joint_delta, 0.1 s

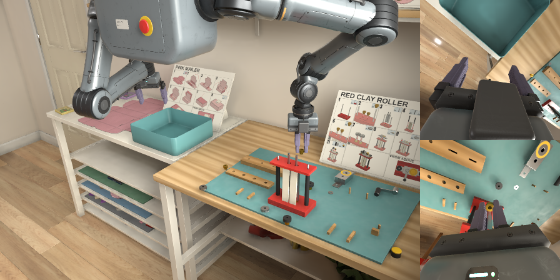R joints 71 49 -114 108 -56 -23 -68, 351 -253 175, 0 0 -100, 54 -84 0, 18. L joints -31 -4 14 137 41 -91 -24, 255 382 267, 23 12 -97, 49 -87 2, 94. Torso joints 724. Base. Camera -712 -811 783, 66 61 -43, 65 -76 -7

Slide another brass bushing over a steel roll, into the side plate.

R527566480598482475418482 L499501499500500501502500 B500500500
